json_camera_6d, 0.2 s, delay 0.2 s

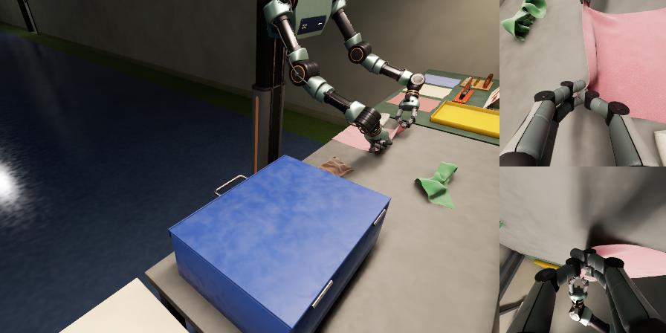R 560 -88 1232, 57 35 74, -78 -5 63, 0, tips 0 1 143, 12 -9 141, -12 3 148. L 734 -195 1401, -36 92 -17, -74 -17 65, 0, tips 0 0 144, 12 -4 146, -12 -2 146. Base. Camera 1458, 0 -84 -54
{"right": {"position": [0.560, -0.088, 1.232], "rotation": [-0.260, 0.935, -0.243, -0.778, -0.054, 0.625], "gripper": 0.000, "thumb": [0.000, 0.001, 0.143], "index": [0.012, -0.009, 0.141], "middle": [-0.012, 0.003, 0.148]}, "left": {"position": [0.734, -0.195, 1.401], "rotation": [-0.573, -0.355, -0.739, -0.738, -0.167, 0.653], "gripper": 0.000, "thumb": [0.000, 0.000, 0.144], "index": [0.012, -0.004, 0.146], "middle": [-0.012, -0.002, 0.146]}, "base": [0.000, 0.000, 0.000]}

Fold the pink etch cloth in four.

{"right": {"position": [0.542, -0.111, 1.235], "rotation": [-0.280, 0.932, -0.228, -0.749, -0.063, 0.660], "gripper": 0.000, "thumb": [0.000, 0.024, 0.126], "index": [0.012, -0.020, 0.133], "middle": [-0.012, -0.024, 0.131]}, "left": {"position": [0.717, -0.218, 1.404], "rotation": [-0.603, -0.356, -0.714, -0.728, -0.121, 0.675], "gripper": 0.000, "thumb": [0.000, -0.028, 0.124], "index": [0.012, 0.020, 0.133], "middle": [-0.012, 0.021, 0.133]}, "base": [0.000, 0.000, 0.000]}
